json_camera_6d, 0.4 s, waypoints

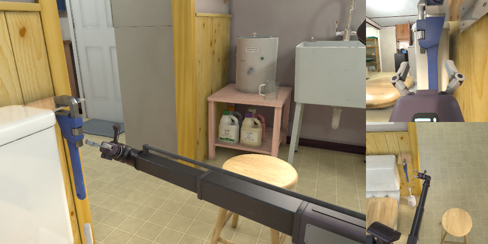R -316 76 1013, -37 -30 -88, -90 -13 42, 70. Camera 1120, -3 -95 -32
{"arm": {"position": [-0.316, 0.076, 1.013], "rotation": [0.237, -0.946, 0.222, -0.898, -0.125, 0.422], "gripper": 0.070}}

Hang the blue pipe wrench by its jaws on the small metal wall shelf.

{"arm": {"position": [-0.261, 0.076, 1.008], "rotation": [0.237, -0.944, 0.231, -0.898, -0.122, 0.423], "gripper": 0.070}}
